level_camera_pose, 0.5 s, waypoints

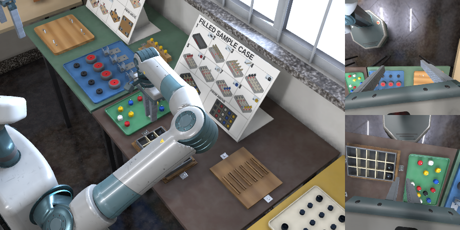R -85 1024 936, 0 100 0, -59 0 81, 24. L -606 817 1199, 0 100 0, -70 0 71, 128. Base. Camera 1093, 0 74 68, 100 1 0
R479756484500600500441500581024 L349704550500600500430500571128 B500500500

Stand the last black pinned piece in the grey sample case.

R475758515500600500441500581024
